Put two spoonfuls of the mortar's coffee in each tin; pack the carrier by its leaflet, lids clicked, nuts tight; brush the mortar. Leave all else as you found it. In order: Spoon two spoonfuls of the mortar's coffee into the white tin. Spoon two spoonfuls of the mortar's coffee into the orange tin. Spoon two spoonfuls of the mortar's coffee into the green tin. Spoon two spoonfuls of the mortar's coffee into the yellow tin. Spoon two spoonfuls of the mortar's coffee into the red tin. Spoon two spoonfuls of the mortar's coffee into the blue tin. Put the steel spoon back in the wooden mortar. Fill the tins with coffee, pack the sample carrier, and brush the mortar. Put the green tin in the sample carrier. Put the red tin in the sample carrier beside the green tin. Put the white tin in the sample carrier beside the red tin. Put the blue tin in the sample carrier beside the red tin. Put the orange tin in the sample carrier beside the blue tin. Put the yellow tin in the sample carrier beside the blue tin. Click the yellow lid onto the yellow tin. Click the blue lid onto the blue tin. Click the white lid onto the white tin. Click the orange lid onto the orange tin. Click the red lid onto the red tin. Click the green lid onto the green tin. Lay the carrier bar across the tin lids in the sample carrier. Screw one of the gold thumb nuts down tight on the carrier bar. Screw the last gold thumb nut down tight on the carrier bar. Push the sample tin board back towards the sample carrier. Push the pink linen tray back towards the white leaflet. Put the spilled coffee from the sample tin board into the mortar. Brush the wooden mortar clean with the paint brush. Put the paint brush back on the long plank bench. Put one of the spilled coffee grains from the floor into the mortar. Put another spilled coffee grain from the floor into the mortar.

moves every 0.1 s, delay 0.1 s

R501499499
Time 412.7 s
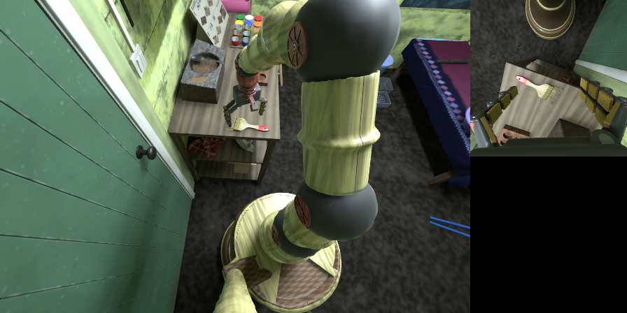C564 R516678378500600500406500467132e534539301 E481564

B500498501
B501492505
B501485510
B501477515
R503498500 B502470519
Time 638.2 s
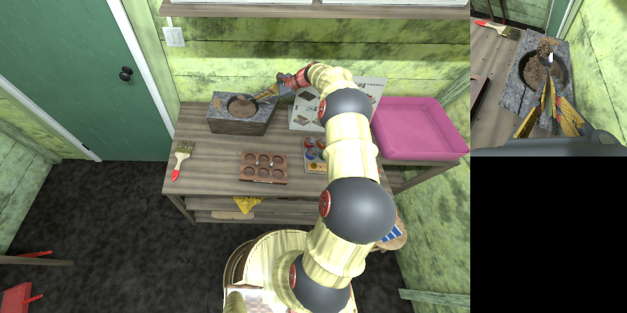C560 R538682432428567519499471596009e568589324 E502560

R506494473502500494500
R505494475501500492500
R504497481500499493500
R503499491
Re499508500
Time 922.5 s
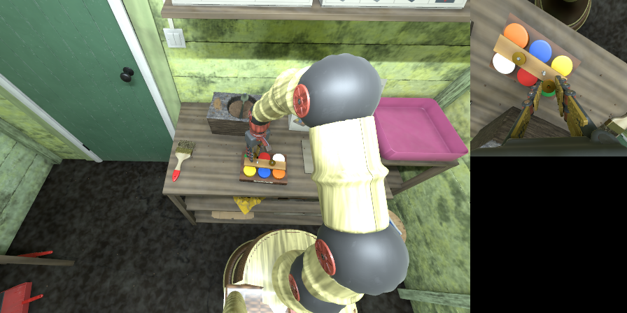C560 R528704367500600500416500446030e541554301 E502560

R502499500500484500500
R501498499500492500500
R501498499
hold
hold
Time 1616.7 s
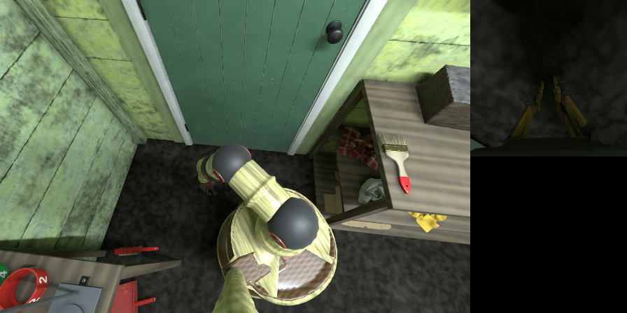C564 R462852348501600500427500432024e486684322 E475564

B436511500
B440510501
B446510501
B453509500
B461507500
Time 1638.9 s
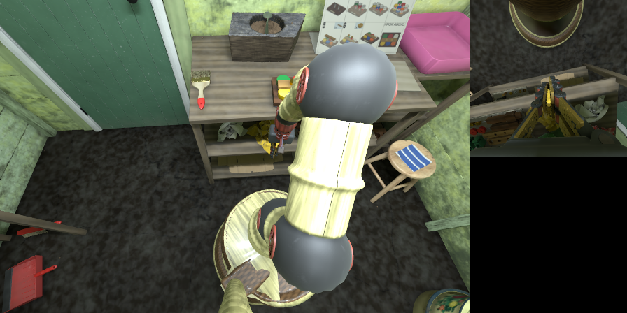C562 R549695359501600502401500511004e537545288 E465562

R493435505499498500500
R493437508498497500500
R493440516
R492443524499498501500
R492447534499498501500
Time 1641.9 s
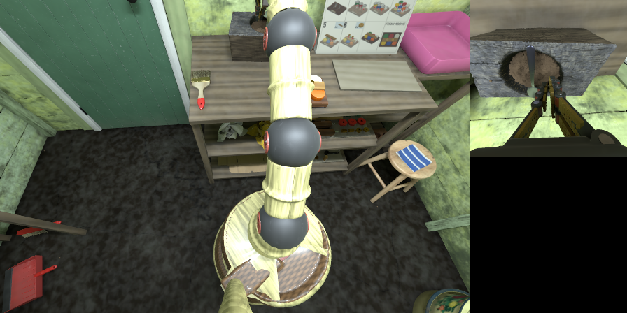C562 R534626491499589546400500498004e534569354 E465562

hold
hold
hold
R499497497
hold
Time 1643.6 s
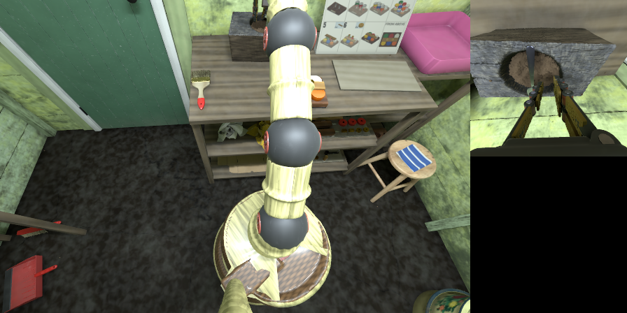C562 R533626491499589546400500498024e534569354 E465562

R501493494499500500500
R505488487498500500500
R516488475496502500500
R528492463493503500500
R537495456491504500500
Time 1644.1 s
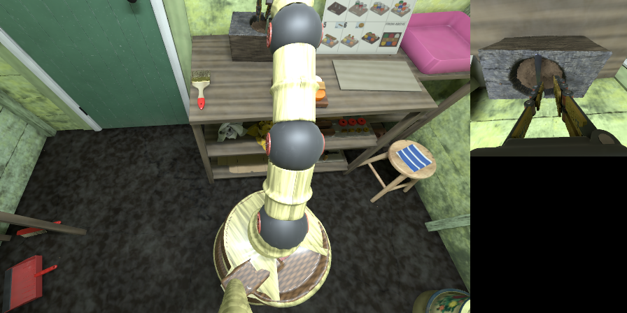C562 R538623483500591542400500500024e535565350 E465562

R540498452490505500500
R541499450490506500500
R540498449490507501500
R539498448489507501500
R539499448489507501500
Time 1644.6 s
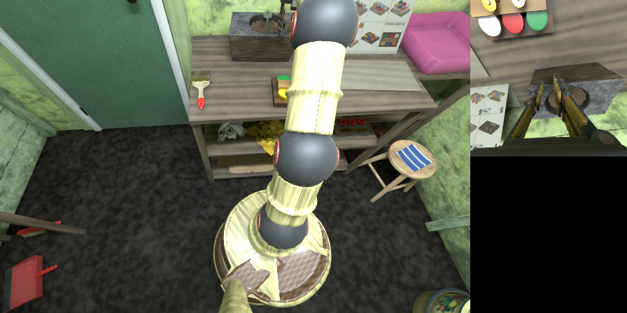C562 R561623455502597524401499512024e544552334 E465562

R538499447489507501500
R537499445490507501500
R536499445490507501500
R535500444490507501500
R533507444491508502500
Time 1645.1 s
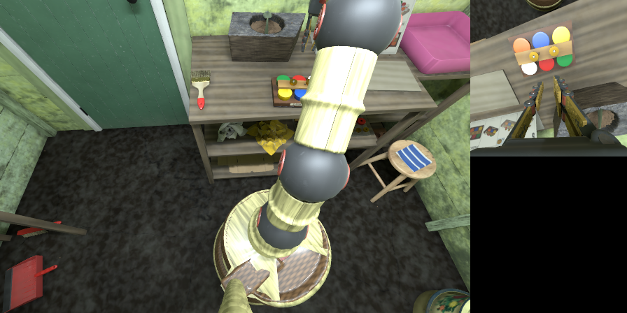C562 R581623426501600507403500524024e550545321 E465562

R530514445493508502500
R528522446495508501500
R526528447497508500500
R524534450499508499500
R522538453500507499500
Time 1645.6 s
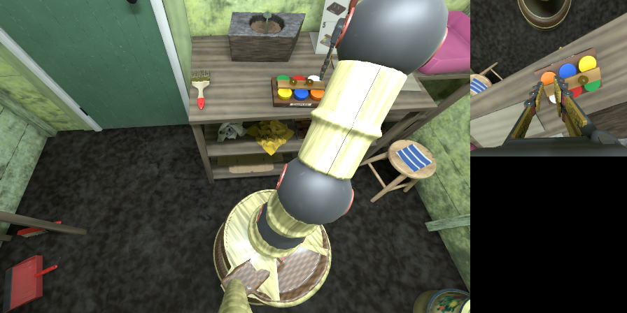C562 R596637398499600501408499539024e552540306 E465562

R520543455499507499500
R518546458499507500500
R517548461499507500500
R516549463499507499500
R516551465500507499500
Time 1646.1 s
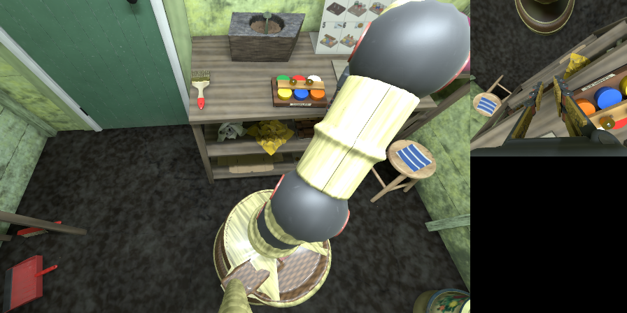C562 R605663376499600500414499551024e555542301 E465562

R517551467500507499500
R519551468500507499500
R520552469500508499500
R521553471500508499500
R522554475500507499500
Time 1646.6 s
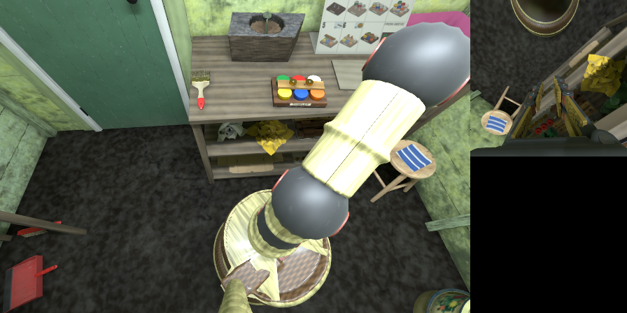C562 R616693360499600500422499562024e565550304 E465562

R523555478500507499500
R523556479500507499500
R522556479500507499500
R520556480500507499500
R519557480500507499500
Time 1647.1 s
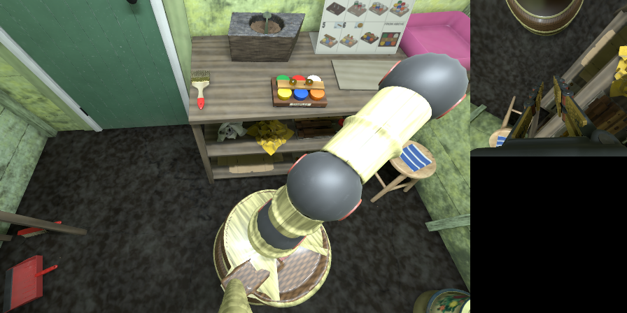C562 R627724348499600500431499572024e584567312 E465562

R518558481500506498500
R517559481500506498500
R516559482501506499500
R515559482501505499500
R514559483500505498500
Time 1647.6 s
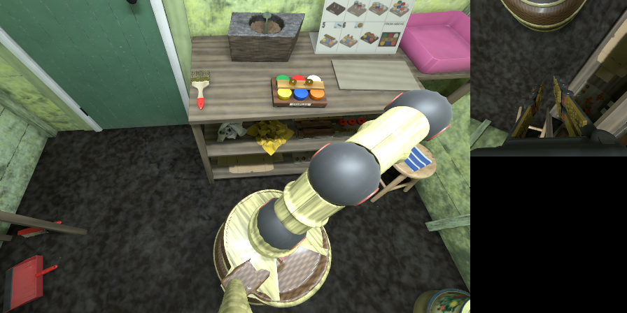C562 R636757338499600500439499579024e602592315 E465562

R512560485500505498500
R511562486500504499500
R510562487501503499500
R508562489501503499500
R506562491500503498500
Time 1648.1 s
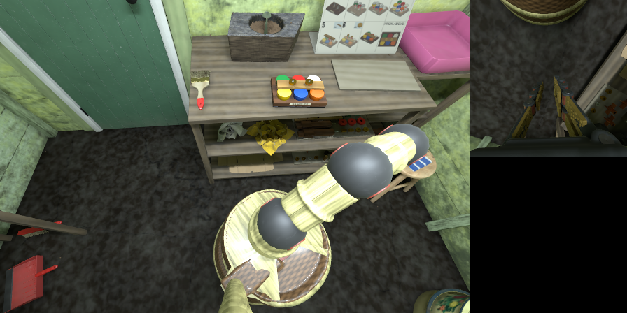C562 R641792330499600500445499584024e614622315 E465562

R505563494500502498500
R503563497
R502563499
R501564500
R500563501
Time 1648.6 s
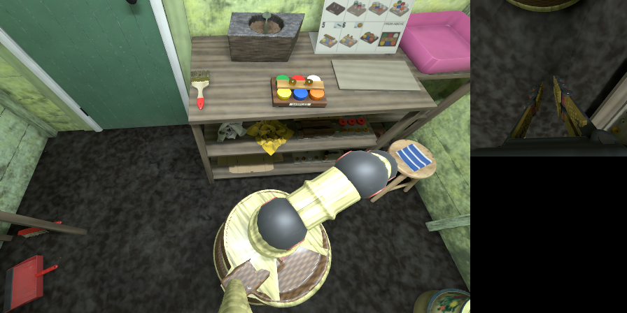C562 R642827328499600499447500585024e617657315 E465562

R500558501
R500551501
R500536501e485545491
R500522501501500499500
R502508502
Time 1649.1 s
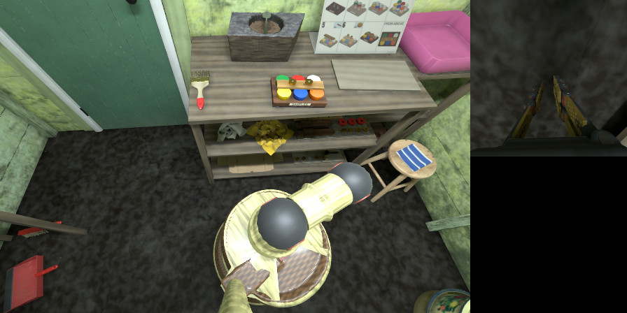C562 R642850328499600500447500585024e612681313 E465562

R500502501
hold
hold
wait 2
R501499501
hold
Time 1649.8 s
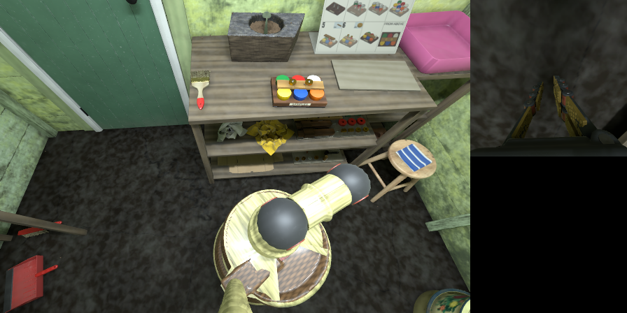C562 R642852328500600500447500585024e611684312 E465562

hold
hold
B499499500
B497497500
B495494500
B492491500
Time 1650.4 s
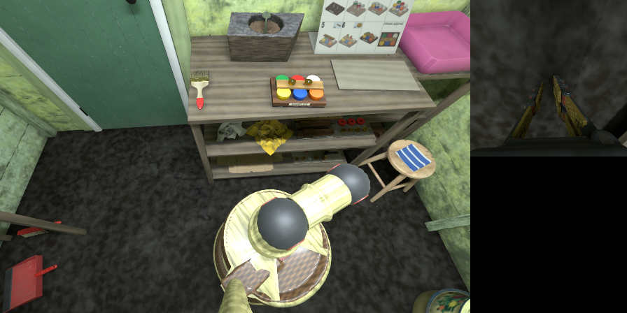C562 R643852329500600500447500585024e611684312 E465562

B489487500
B486484500
B483482500
B480479500
B478475500
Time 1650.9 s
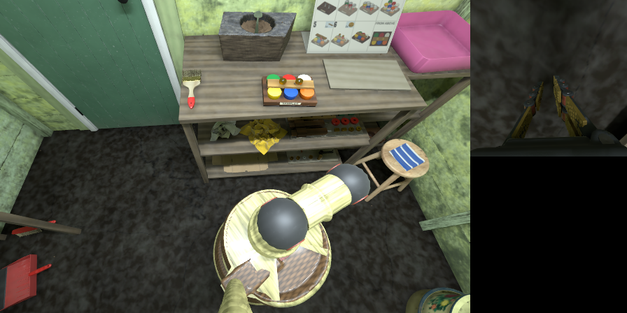C562 R643852328500600500447500585024e610685312 E465562

B475473500
B473471500
B472469500
B470467500
B468465500
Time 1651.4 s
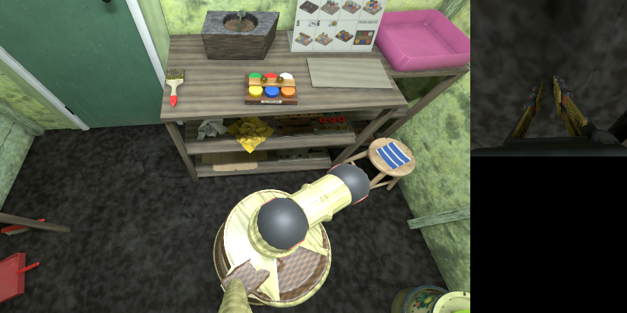C562 R643852329500600500447500585024e609684312 E465562

B467463500
B466462500
B465462500
B464461500
B464460500
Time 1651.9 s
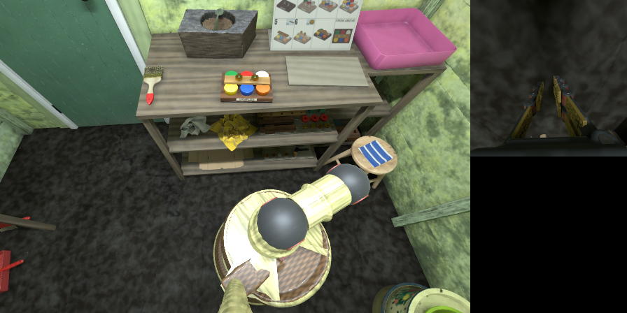C562 R643852329500600500447500585024e611684312 E465562

B464460500
B464461500
B465461500
B465461500
B466463500
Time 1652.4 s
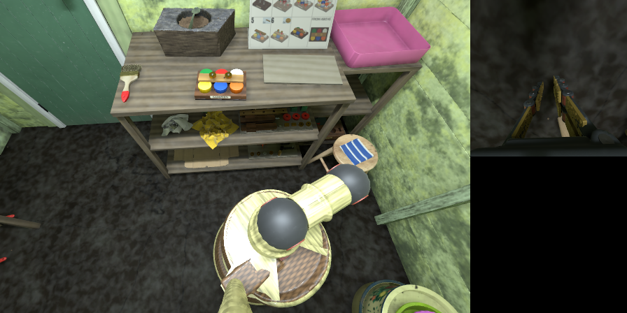C562 R642852328500600500447500585024e611684312 E465562

B467464500
B468465500
B470467500
B472469500
B474471500
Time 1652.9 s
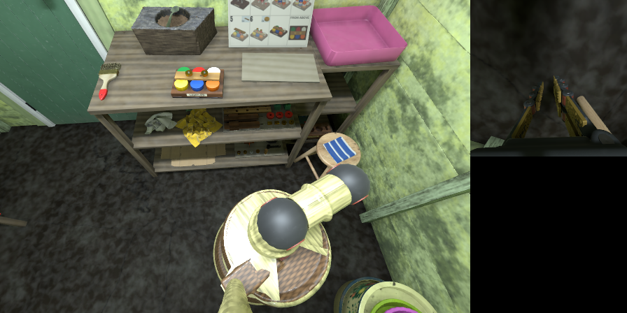C562 R642852329500600500447500585024e611684312 E465562

B476473500
B478476500
B481479500
B483482500
B486485500
